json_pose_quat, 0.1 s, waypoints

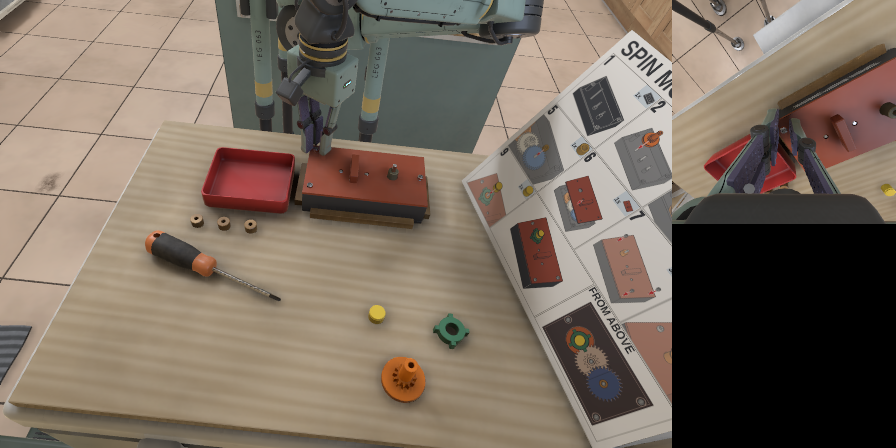R 511 65 79, 0 0 -100, 45 89 0, 14. Base. Camera 1032 135 516, -63 -3 -78, -14 99 7
{"arm": {"position": [0.511, 0.065, 0.079], "rotation": [0.002, -0.233, -0.972, 0.000], "gripper": 0.014}, "base": [0.000, 0.000, 0.000]}

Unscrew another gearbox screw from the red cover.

{"arm": {"position": [0.514, 0.068, 0.080], "rotation": [0.002, -0.575, -0.818, 0.000]}, "base": [0.000, -0.001, 0.000]}
